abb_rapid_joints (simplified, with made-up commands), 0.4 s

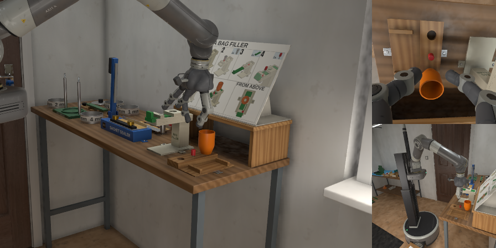R joints 63 51 32 77 -42 71 -114, 545 -430 157, 3 8 -100, 42 90 9, 37, tips 0 -32 176, 30 125 157, 0 29 178, -30 125 157. Torso joints 848. Base. Camera -706 -984 474, 88 41 -24, 43 -90 3
MoveAbsJ [62.8,50.8,31.5,77.3,-41.8,70.8,-114.3], v10, fine, tool0;
g_MoveTo 37.1;
Set_thumb [0.0,-31.6,176.2];
Set_index [30.3,124.8,156.8];
Set_middle [0.0,28.8,178.1];
Set_ring [-30.3,124.8,156.8];
Set_torso [847.7];
Set_base [0.0,0.0,0.0];

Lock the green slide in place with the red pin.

MoveAbsJ [61.9,57.0,29.4,75.8,-42.1,64.7,-112.4], v200, fine, tool0;
g_MoveTo 37.0;
Set_thumb [0.0,-31.1,175.8];
Set_index [30.3,124.5,157.1];
Set_middle [0.0,28.9,178.1];
Set_ring [-30.3,124.5,157.1];
